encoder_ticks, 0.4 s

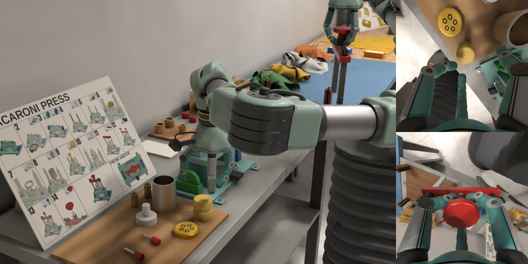R joints 133 62 -81 123 -107 152 114, 274 -296 338, 0 0 -100, 24 97 0, 20, tips 0 -19 146, 16 8 145, -16 8 145. L joints 102 50 -100 110 130 -105 -95, 464 254 98, 0 0 -100, 99 -13 0, 60, tips 0 77 146, 16 -10 146, -16 -9 146. Torso joints 276. Base. Camera 102 1189 620, 36 -86 -37, -92 -39 0
3561,2751,1128,3450,826,3780,3345,20,0,-19,146,16,8,145,-16,8,145,3206,2619,913,3304,3523,857,968,60,0,77,146,16,-10,146,-16,-9,146,276,0,0,2048

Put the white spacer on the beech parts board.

3565,2749,1127,3447,826,3784,3343,35,1,17,121,-24,-19,103,23,-18,105,3266,2510,896,3253,3584,861,1015,61,0,77,146,16,-10,146,-16,-9,146,276,0,0,2048
